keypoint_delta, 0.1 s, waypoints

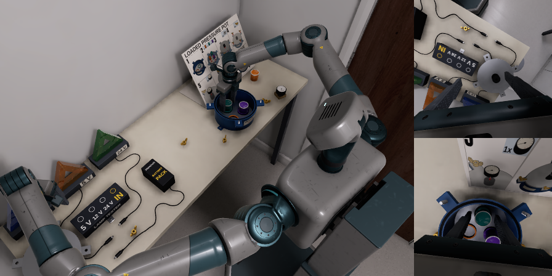R 92 1143 1059, 0 100 0, 65 0 76, 68. L -491 980 399, 0 100 0, -8 0 -100, 128. Base. Camera 1189, -1 80 60, 100 1 0

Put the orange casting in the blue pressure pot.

R501449501499500500499500500 L500500500 B500500500
